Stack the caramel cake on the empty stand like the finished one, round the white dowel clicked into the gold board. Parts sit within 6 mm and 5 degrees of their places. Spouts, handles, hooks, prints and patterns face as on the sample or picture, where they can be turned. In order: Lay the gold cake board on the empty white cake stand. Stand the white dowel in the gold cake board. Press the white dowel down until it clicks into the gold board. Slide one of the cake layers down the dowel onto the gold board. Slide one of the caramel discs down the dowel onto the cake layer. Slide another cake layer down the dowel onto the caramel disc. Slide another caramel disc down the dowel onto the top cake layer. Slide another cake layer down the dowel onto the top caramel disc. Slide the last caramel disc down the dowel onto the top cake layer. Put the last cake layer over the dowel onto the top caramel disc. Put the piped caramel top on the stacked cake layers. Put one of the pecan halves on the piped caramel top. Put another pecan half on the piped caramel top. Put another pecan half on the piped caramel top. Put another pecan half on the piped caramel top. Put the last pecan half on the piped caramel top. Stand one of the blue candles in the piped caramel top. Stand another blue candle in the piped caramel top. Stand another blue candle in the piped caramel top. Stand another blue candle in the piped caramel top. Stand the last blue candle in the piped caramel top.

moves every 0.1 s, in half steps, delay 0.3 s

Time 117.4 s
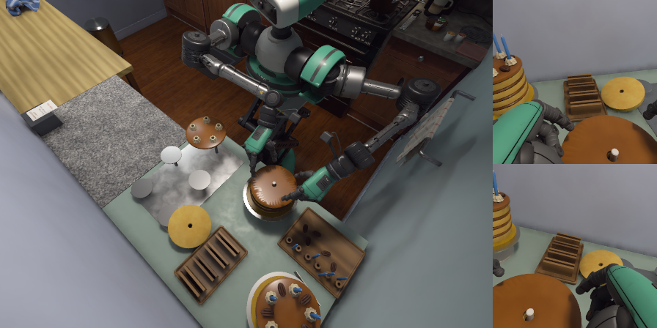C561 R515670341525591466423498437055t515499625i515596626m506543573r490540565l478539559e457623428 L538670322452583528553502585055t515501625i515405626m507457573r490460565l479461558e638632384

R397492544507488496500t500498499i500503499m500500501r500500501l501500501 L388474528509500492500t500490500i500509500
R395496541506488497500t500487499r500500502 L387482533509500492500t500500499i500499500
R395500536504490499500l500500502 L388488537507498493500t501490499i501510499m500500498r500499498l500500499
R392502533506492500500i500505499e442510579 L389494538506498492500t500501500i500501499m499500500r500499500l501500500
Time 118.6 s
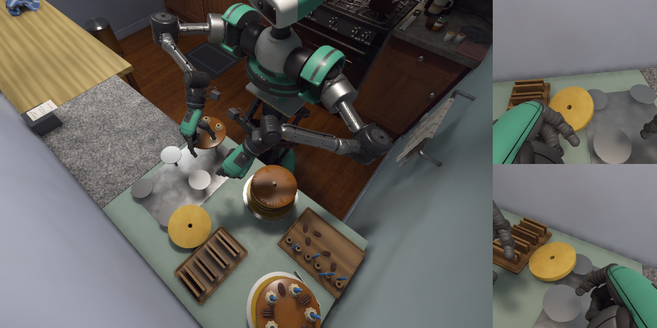C561 R462670361533592480435507424053t515500624i515593625m506543574r490540566l479539560e423628466 L482663339462584539549482585024t515480624i515426625m507457574r490460566l478461559e594645346

hold
hold
L499500501
hold
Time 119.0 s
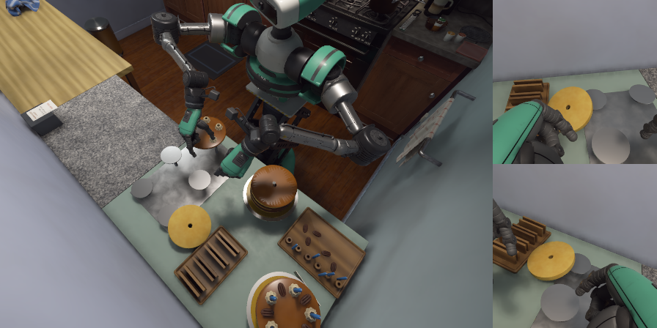C561 R462670361533592480435507424053t515500624i515593625m506543574r490540566l479539560e423628466 L482663339462584539549482585029t515484624i515423625m506457574r490460566l479461560e594645346

L500498500
hold
hold
hold
L500500500 B500501504
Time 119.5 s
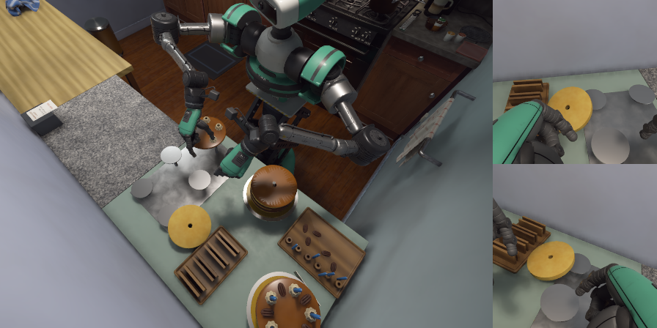C561 R462670361533592480435507424053t515500624i515593625m506543574r490540566l479539560e423628466 L482663339462584539549482585029t515484624i515423625m506457574r490460566l479461560e594645345

B501504514
B502509530
B502515545
B502519558
B503522567
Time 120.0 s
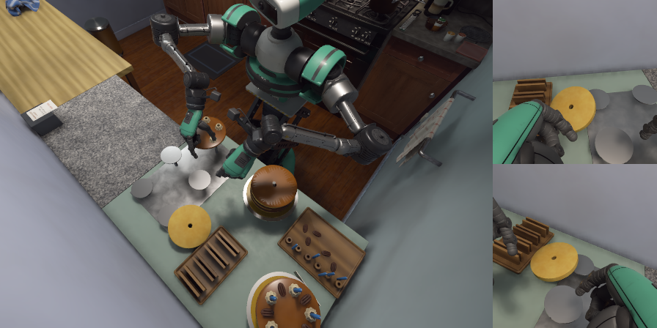C561 R466670357534592481438507421053t515500624i515593625m506543574r490540566l479539560e424628460 L487663336461584537546483587029t515484624i515423625m506457574r490460566l479461560e599645346

B503523573
R499498501 B503523574
B502522572
B503520566
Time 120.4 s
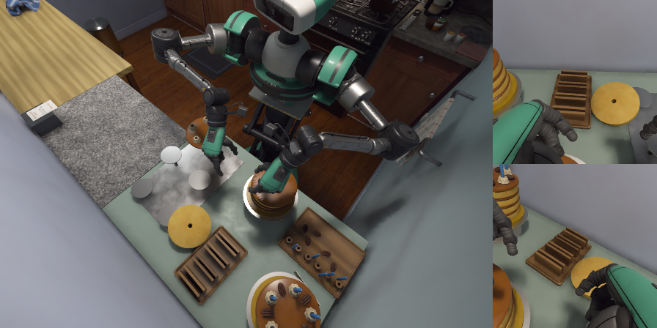C561 R493670339537592488454507411053t515500624i515593625m506543574r490540566l479539560e432628432 L517663321455584530529482594029t515484624i515423625m506457574r490460566l479461560e625645353

B502517555
B502513542
B501509527
hold
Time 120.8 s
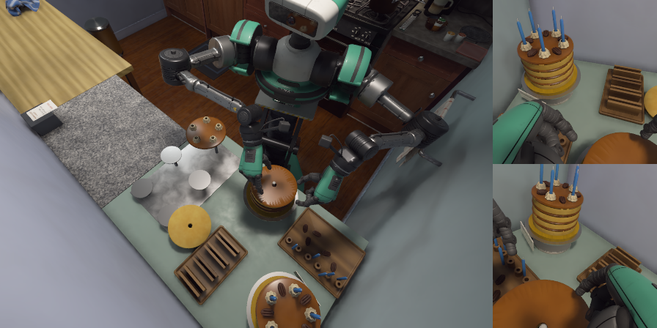C561 R523670326538592495472507404053t515500624i515593625m506543574r490540566l479539560e444628406 L550663314450584521511482598029t515484624i515423625m506457574r490460566l479461560e650645366

hold
hold
hold
hold
